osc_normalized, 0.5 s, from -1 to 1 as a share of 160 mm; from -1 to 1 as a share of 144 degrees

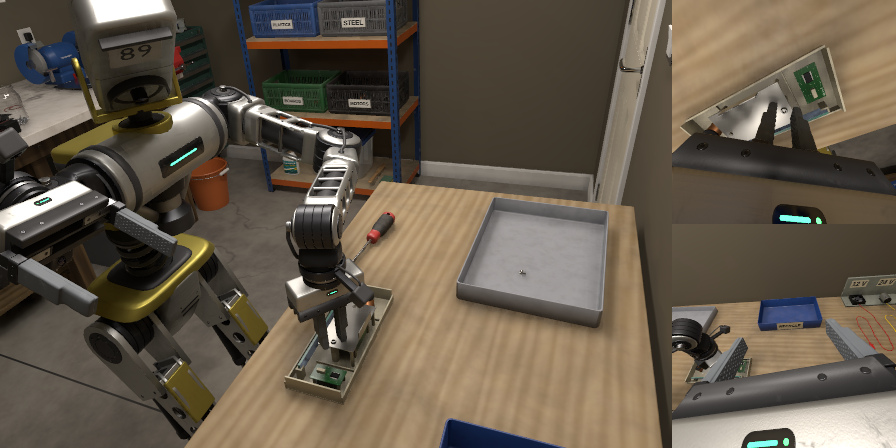R 342 -359 345, 91 2 -42, 9 -99 14, 110. L 426 -114 53, 0 0 -100, -64 -77 0, 20. Base. Camera 719 -639 622, -38 77 -51, 91 39 -10

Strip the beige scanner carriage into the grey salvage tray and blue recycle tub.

[0.000, 0.000, 0.000, 0.000, 0.000, 0.000, -1.00, -0.002, -0.001, -0.004, 0.000, 0.000, -0.153, 0.63, 0.000, 0.000, 0.000]
